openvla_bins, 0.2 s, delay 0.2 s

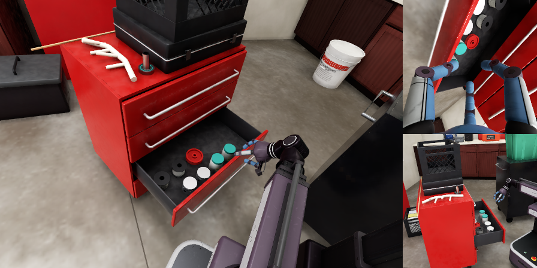R 182 87 946, -56 16 82, -46 -87 -14, 50, tips 0 -33 146, 28 16 147, -29 17 147. Camera 1371, 15 -66 -73

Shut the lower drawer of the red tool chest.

126 139 140 127 128 128 90 128 128 128 128 128 128 128 128 128
